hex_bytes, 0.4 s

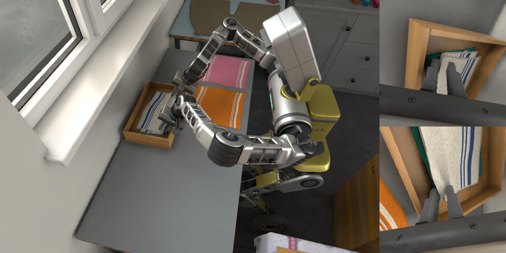R -70 860 879, -49 87 10, -85 -50 18, 15. L -115 861 671, -49 87 11, -85 -50 18, 15. Base. Camera 931, 0 78 62, 100 0 0

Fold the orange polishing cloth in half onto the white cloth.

80A8026EC81E7EC818DDD7FA8176F182281180CDC7800800800
